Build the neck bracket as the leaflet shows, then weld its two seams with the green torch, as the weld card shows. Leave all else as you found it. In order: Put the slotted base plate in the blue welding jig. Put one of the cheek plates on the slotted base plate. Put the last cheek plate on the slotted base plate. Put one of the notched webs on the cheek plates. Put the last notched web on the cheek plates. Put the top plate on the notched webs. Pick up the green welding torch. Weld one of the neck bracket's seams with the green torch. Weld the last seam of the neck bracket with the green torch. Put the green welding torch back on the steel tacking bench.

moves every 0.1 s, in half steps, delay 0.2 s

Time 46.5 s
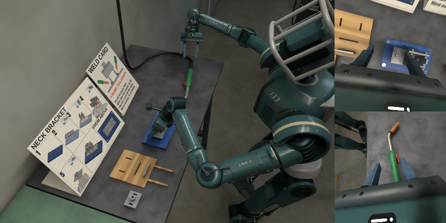C547 R521743580493583445401500513050e594718588 L475758462453587517533500594079e531728387

L484528411
L485528413
L486526419
L489522429
L491516447
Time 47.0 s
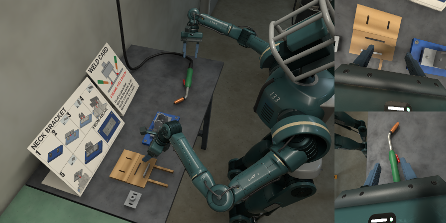C547 R521743580493583445401500513050e594718588 L470766438453587516533500595079e538730368

L493510465
L497506480
hold
hold
hold
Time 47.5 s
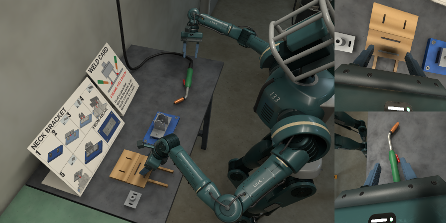C547 R521743580493583445401500513050e594718588 L469768429453587516533500595079e542730362

hold
L500518500
L498534500
L498542500500502498500
L500542500
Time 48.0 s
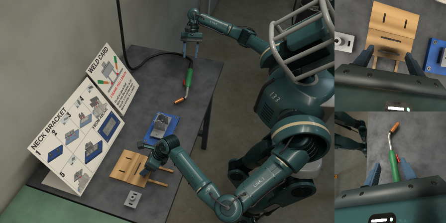C547 R521743580493583445401500513050e594718588 L469772429454587516533500595079e542732363

L500534500
L500524500
L500514500
hold
hold
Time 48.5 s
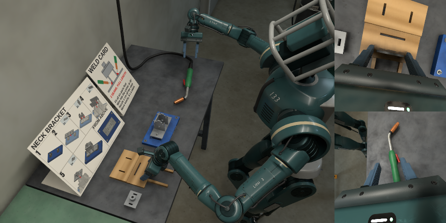C547 R521743580493583445401500513050e594718588 L469780429454587516533500594079e543734363

L500498500500500502460
L500498500500500502460
L500500500500500500460
L500500500500500500460
L500500500500500500490
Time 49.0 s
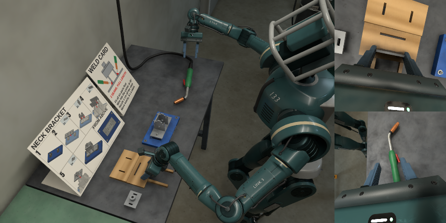C547 R521743580493583445401500513050e594718588 L469780429454587517533500594066e544735363

L500500500500500500490
L500498500500500500490
L500484500
L501466504
L506454515
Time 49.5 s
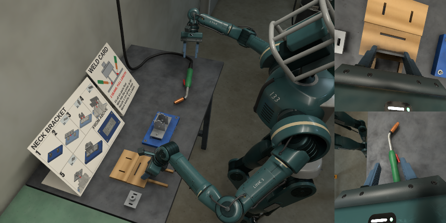C547 R521743580493583445401500513050e594718588 L469779429454587517534500594065e543734363

L509450529500500498500
L515442546
L521438561
L524438570
L525442576
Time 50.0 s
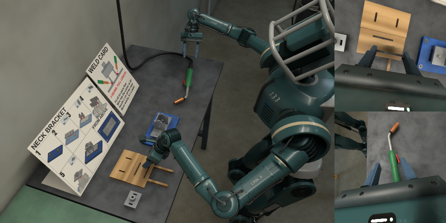C547 R521743580493583445401500513050e594718588 L472764439454587516533500594065e538730368

L526450580
L529460585
L531472591500500498500
L531482593
L529492592
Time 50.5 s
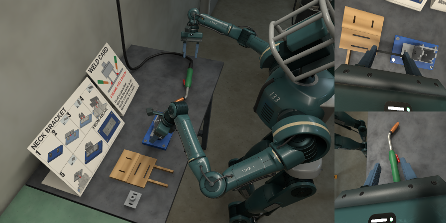C547 R521743580493583445401500513050e594718588 L480752462455588516533500594065e530726386

L528500588
L526504578500502500500
L522508563
L513518538
L506524515
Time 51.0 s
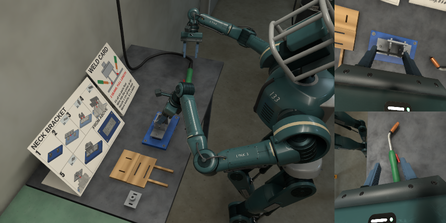C547 R521743580493583445401500513050e594718588 L487751484455588516534500594065e528725405

L500516502
L500504500
hold
hold
L500506500
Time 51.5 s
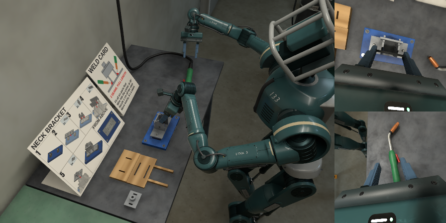C547 R521743580493583445401500513050e594718588 L488755486455588516534500594065e528726406

L498514500500498502500
L498518500
L500518500
L500522500
L500526500
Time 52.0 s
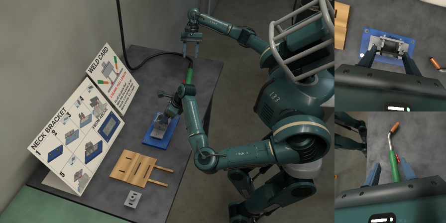C547 R521743580493583445401500513050e594718588 L487758486454587516533500594065e529728406

L500526500
L500524500
L500514500
hold
hold
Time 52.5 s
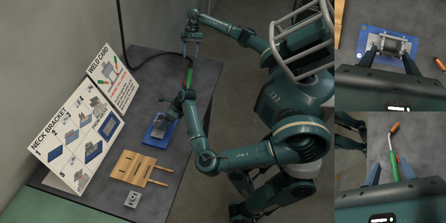C547 R521743580493583445401500513050e594718588 L488764486454587516533500594065e530730406

L500500500500500500500
hold
hold
hold
L500500500500500500514
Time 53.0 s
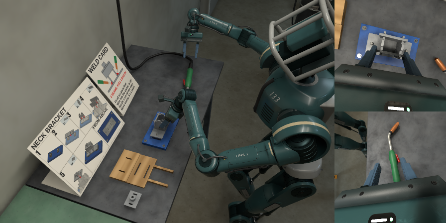C547 R521743580493583445401500513050e594718588 L488764486454587516533500594065e530730405

hold
hold
hold
L500494500
L500478500500500498500
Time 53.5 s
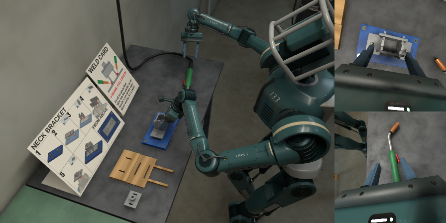C547 R521743580493583445401500513050e594718588 L488764486454587516533500594079e530730405

L499458496
L495440487
L490442467
L481472439
L471504415
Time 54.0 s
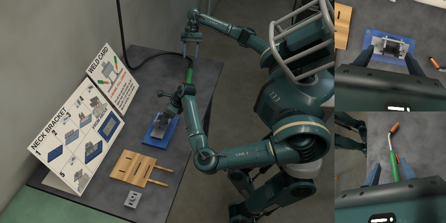C547 R521743580493583445401500513050e594718588 L487752483454588516533500594079e528725403

L466518405500500500500
L466520405500500502500
L468522403
L468522403
L466522403
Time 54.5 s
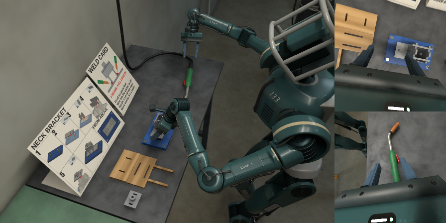C547 R521743580493583445401500513050e594718588 L478756457454587516533500594079e531727381

L466522405
L466522403500498502500
L468522403
L466520403
L466520403
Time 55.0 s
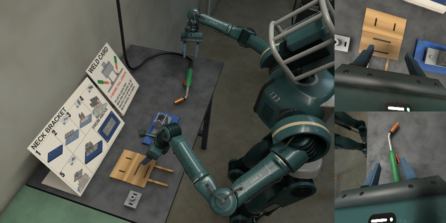C547 R521743580493583445401500513050e594718588 L469762431453587516533500595079e540727363

L466520403
L468520405500500502500
L470520411
L473518422
L480512445
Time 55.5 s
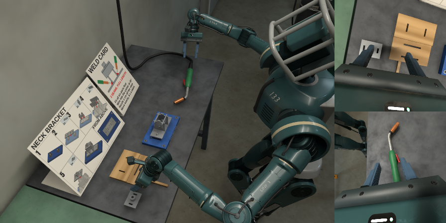C547 R521743580493583445401500513050e594718588 L460768405453587516533500594079e547726352

L490506467
L496502484
hold
hold
L499518502
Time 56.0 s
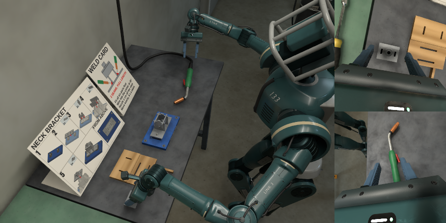C547 R521743580493583445401500513050e594718588 L457769396453587516533500594079e549725350

L498536500
L498544500500502500500
L498544499
L500536500
L500526500
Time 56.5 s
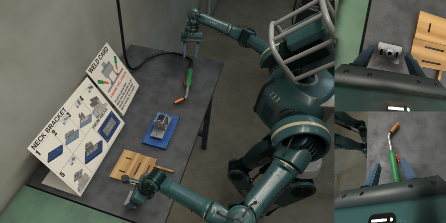C547 R521743580493583445401500513050e594718588 L457777396453587517534500594079e549728351

L500512500
L500504500
hold
L500500500500500500460
L500500500500500500460
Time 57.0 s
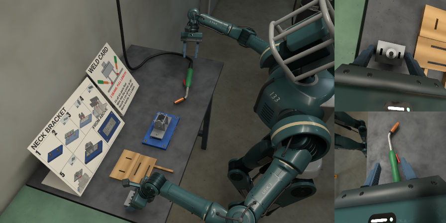C547 R521743580493583445401500513050e594718588 L457782396453586517534500594079e549730352

L500500500500500500460
L500500500500500500460
L500498500500500500490
L500484500500500500490
L501468504500500500490
